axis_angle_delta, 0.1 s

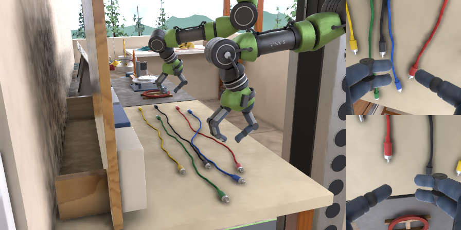R 329 -394 68, 9 -12 -99, 100 5 8, 30, tips 0 -24 129, 12 23 131, -12 23 131. L 327 204 68, 22 6 -97, -98 0 -22, 29, tips 0 24 129, 12 -23 131, -12 -23 131. Base. Camera 678 942 395, -25 -92 -30, -96 27 -3

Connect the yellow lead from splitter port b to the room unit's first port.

right position: 0.1 0.0 -0.1; gripper: 3.0; thumb: 0.0 0.0 0.0; index: 0.0 0.0 0.0; middle: 0.0 0.0 0.0
left position: 0.1 0.0 0.0; gripper: 3.0; thumb: 0.0 0.0 0.0; index: 0.0 0.0 0.0; middle: 0.0 0.0 0.0
base: 4.8 0.0 0.0
